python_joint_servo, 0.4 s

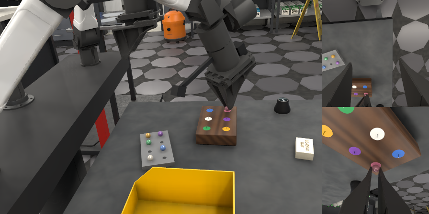R joints 31 46 72 37 90 -4, 506 -33 44, 37 23 -90, -57 82 -2, 11. L joints 46 16 88 72 91 43, 269 44 167, 7 -4 -100, 5 100 -3, 75. Camera 452 -651 363, -15 88 -45, 99 11 -10
right.servo_j([0.543, 0.801, 1.251, 0.644, 1.566, -0.065])
right.gripper.move(0.011)
left.servo_j([0.805, 0.276, 1.537, 1.257, 1.592, 0.758])
left.gripper.move(0.075)

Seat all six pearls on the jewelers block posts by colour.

right.servo_j([0.543, 0.793, 1.254, 0.644, 1.566, -0.065])
right.gripper.move(0.022)
